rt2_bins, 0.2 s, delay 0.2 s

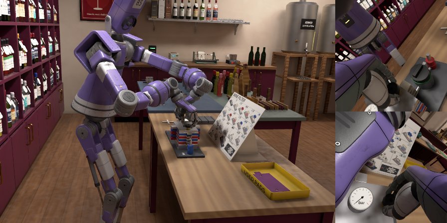R 467 -72 142, 0 0 -100, 100 -5 0, 24, tips 15 27 125, 24 65 125, 6 66 125, -10 43 55. L 414 46 142, -1 0 -100, 100 -5 -1, 23, tips 16 -27 124, 24 -65 125, 6 -65 125, -10 -43 56. Base. Camera 772 -1634 618, -25 94 -25, 96 27 4

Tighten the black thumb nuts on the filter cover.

0 128 128 128 129 128 169 180 128 126 128 128 129 128 128 130 128 128 128 128 128 128 128 128 128 168 180 128 129 128 128 126 128 128 126 128 128 128 128 128 128 128
